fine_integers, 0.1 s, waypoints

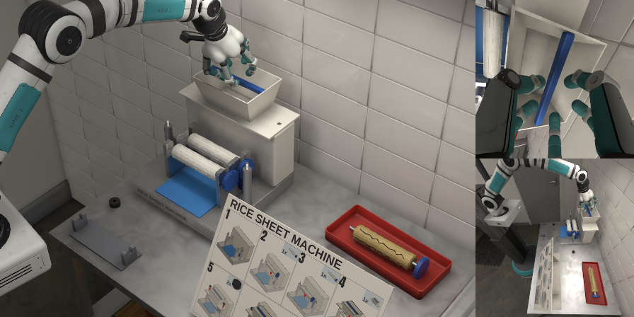R 816 115 331, 40 5 -92, 83 -45 33, 53, tips 0 -34 146, 33 -10 147, 20 28 147, -20 27 147, -32 -10 147. Base. Camera -195 -1190 1438, 47 60 -65, 78 -63 -3
81552,11513,33104,24788,15441,5589,5251,0,-3439,14631,3262,-1046,14680,2027,2769,14679,-2009,2749,14668,-3220,-1031,14690,0,0,0

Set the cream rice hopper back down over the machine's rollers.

81579,11512,33157,24802,15402,5594,5185,0,-3483,14687,3328,-1060,14678,1993,2767,14721,-1977,2747,14710,-3280,-1044,14687,-2,26,0
